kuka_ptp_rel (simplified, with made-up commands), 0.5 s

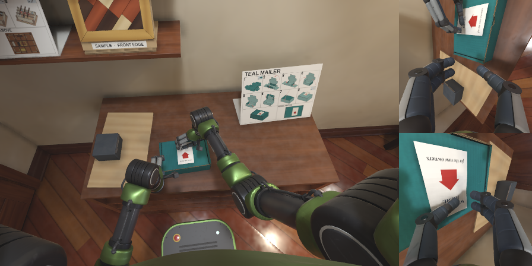R joints -19 15 75 2 -88 -78, 517 32 102, -8 66 -74, -10 74 67, 20, tips 0 -20 145, 12 17 147, -12 17 147. L joints -22 -23 128 4 -102 22, 391 117 191, 67 -7 -74, -74 -4 -67, 40, tips 0 30 145, 12 -28 147, -12 -28 146. Torso joints 707. Base. Camera 98 -6 956, 49 -6 -87, -11 -99 0

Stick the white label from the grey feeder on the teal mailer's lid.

R: PTP_REL {A1 -1.50, A2 -5.68, A3 7.15, A4 -0.04, A5 -1.41, A6 1.55}
R: GRIP(30.8)
L: PTP_REL {A1 -0.02, A2 0.08, A3 -0.02, A4 -0.07, A5 -0.15, A6 0.37}
L: GRIP(40.4)
